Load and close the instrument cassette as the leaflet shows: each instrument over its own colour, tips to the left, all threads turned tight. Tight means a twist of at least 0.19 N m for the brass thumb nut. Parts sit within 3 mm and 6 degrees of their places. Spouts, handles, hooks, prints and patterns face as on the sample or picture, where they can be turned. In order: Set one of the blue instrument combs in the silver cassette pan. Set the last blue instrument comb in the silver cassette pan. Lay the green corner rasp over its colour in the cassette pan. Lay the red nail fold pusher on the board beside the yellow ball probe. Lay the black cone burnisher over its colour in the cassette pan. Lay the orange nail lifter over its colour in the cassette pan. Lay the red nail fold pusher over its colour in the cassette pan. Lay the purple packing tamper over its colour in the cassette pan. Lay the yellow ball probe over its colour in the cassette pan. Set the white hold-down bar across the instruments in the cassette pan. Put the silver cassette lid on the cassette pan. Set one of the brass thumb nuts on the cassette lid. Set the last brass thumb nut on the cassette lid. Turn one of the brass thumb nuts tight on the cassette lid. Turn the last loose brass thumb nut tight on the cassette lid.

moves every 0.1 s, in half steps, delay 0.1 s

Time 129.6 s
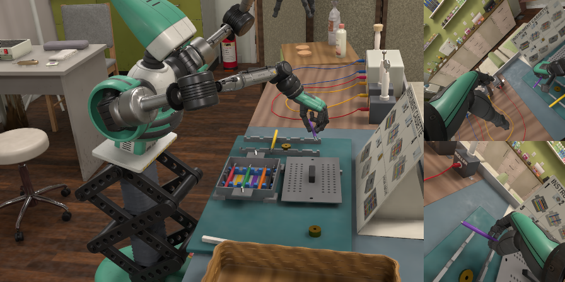C526 R570672614500600499600500494006t515536624i524556626m506557625r490541559l479539554e486615558 L564594669499600500407499538096t515512623i521394624m504394625r487393622l472396602e522608731

R458490464501432503500
R456498463501430503500
R457500461499430502500
R457500461499428502500
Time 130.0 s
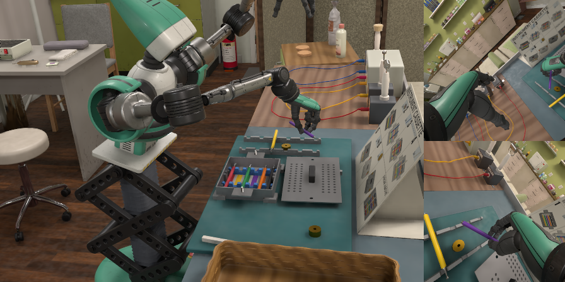C526 R562670607500600499592501540006t515536624i524556626m506557625r490542558l478540553e477618544 L564594669499600500407499538096t515512623i521394624m504394625r487393622l472396602e522608731

R456500463499428502500
R456502463499430504500e480536474
R456502463499430504500e485530482
R458500464499428502500e491528488
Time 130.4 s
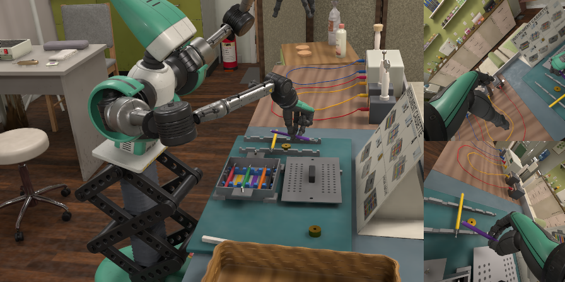C526 R553670599500600497562502578006t515536624i524556626m506557625r490542558l478540553e471626535 L564594669499600500407499538096t515512623i521394624m504394625r487393622l472396602e522608731

R456500463499428502500e496528492
R456500463497428501500e501522498
R456502463497430503500e506516502
R455502465497430503500e507510505
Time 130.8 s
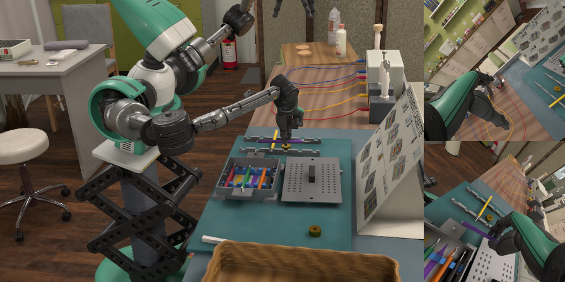C526 R545669592503600497517503598006t515536624i524556626m506557625r490542558l478540553e469631533 L564594669499600500407499538096t515512623i521394624m504394625r487393622l472396602e522608731

R455502465497430503500e507508505
R456498463497428501500e508504507
R456500463497428501500e510504508
R456500463497428501500e508500507
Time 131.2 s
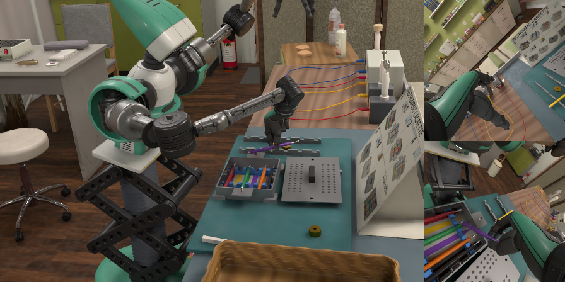C526 R536669584505600497469504595006t515536624i524556626m506557625r490542558l478540553e470633534 L564594669499600500407499538096t515512623i521394624m504394625r487393622l472396602e522608730

R456504463497430503500e505500504
R456504463497430503500
R456508463496428501500e498492499
R456510463496428501500e491472497
